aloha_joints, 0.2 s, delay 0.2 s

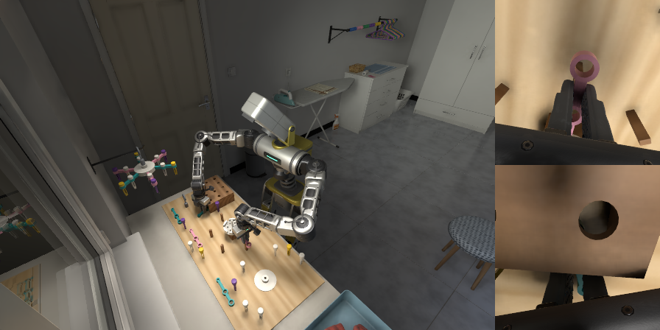R joints 89 56 -123 100 -98 57 36, 408 -297 25, 0 0 -100, -20 98 0, 11. L joints 76 30 -95 104 76 -81 -21, 396 82 87, -1 -1 -100, 99 -12 -1, 11. Torso joints 455. Base. Camera 855 687 1113, -52 -62 -59, -74 67 -6
[1.330, 0.524, -1.659, 1.822, 1.322, -1.418, -0.368, 0.10, 1.546, 0.974, -2.143, 1.751, -1.705, 0.995, 0.621, 0.10, 0.455, 0.000, 0.000, 0.000]

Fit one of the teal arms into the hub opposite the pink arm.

[1.329, 0.522, -1.661, 1.820, 1.321, -1.418, -0.367, 0.24, 1.546, 0.974, -2.143, 1.751, -1.705, 0.996, 0.621, 0.00, 0.455, 0.000, 0.000, 0.000]
